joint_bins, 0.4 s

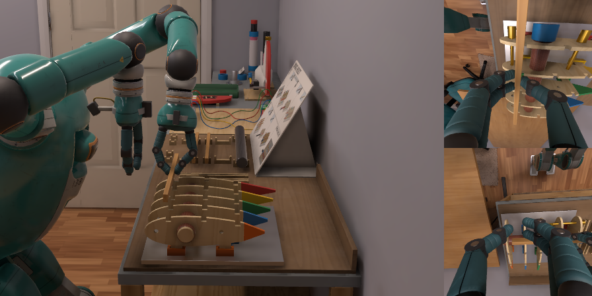R joints 131 111 -74 137 121 -98 -32, 315 -307 201, 0 -1 -100, 0 100 -1, 15, tips 0 -17 146, 12 15 147, -12 15 146. L joints 145 27 -95 90 -54 64 85, 391 -159 145, -8 -20 -98, 100 -1 -8, 4, tips 0 10 145, 12 -10 147, -12 -11 146. Torso joints 377. Base. Camera 504 -1585 628, 0 96 -29, 100 0 1

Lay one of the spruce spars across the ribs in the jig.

128 128 128 128 128 128 128 30 128 128 128 128 128 128 128 128 128 126 105 129 103 128 130 127 0 128 128 128 128 128 128 128 128 128 128 128 128 128
